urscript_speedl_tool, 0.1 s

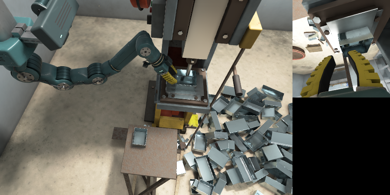R 141 725 589, 62 78 -5, 9 0 100, 33. Camera 1109, 0 84 55, 100 -1 0

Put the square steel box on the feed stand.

speedl(in_tool([-0.007, -0.003, 0.109, 0.00, 0.00, 0.00]), a=5)
rq_move(166)
